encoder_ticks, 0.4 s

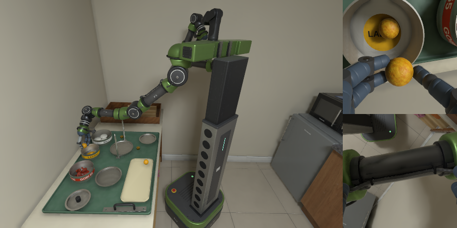R joints -5 80 126 -4 115 2, 277 -195 1513, 0 0 -100, 100 0 0, 126, tips 0 -75 146, 12 74 147, -12 74 147. L joints 42 41 48 -52 -85 -89, 475 730 928, -10 19 -98, -62 76 21, 27, tips 0 23 145, 12 -21 147, -12 -21 147. Torso joints 699. Base. Camera -606 895 1697, 65 -59 -48, -66 -75 3
1991,2956,3478,2008,3352,2075,126,0,-75,146,12,74,147,-12,74,147,2526,2512,2591,1457,1082,1040,27,0,23,145,12,-21,147,-12,-21,147,699,0,0,2048

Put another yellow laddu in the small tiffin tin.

1990,2955,3477,2007,3353,2076,126,0,-75,146,12,74,147,-12,74,147,2527,2404,2672,1437,1206,1152,13,0,20,145,12,-18,147,-12,-18,147,699,0,0,2048
